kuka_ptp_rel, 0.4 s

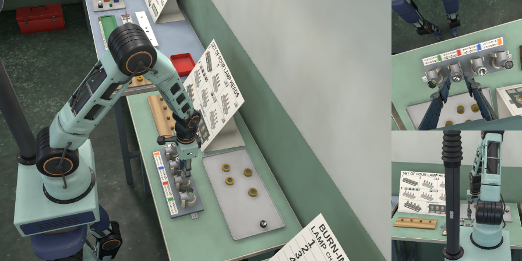R joints -1 34 13 125 -18 23 26, 404 83 102, -1 0 -100, -5 100 0, 40. Torso joints 437. Base. Camera 203 -697 1182, 20 65 -73, 97 -25 4

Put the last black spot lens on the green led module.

PTP_REL {A1 2.81, A2 -1.35, A3 0.01, A4 -2.55, A5 2.93, A6 3.67, A7 0.45}
